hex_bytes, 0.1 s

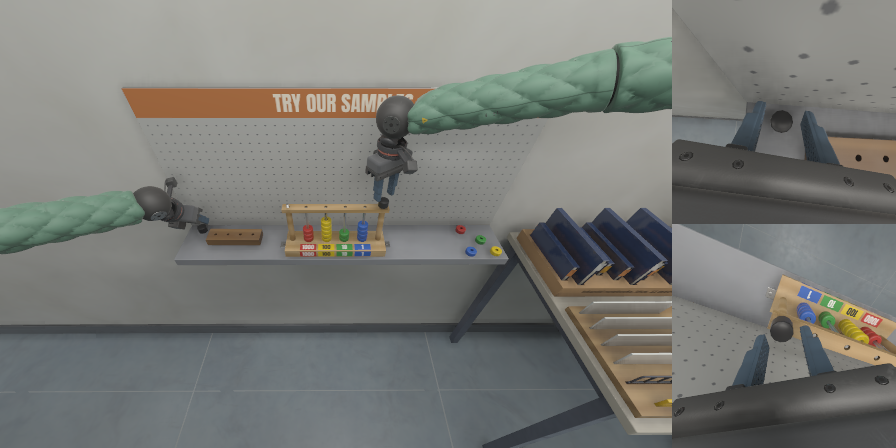R 132 459 590, 0 100 0, -82 0 -57, 38. L -452 620 654, 7 82 57, 99 0 -13, 43. Base. Head 0 44. Camera 670, 0 70 72, 100 0 0

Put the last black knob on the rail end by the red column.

800800800800800800A7B8008008008008008009CB800800800800800
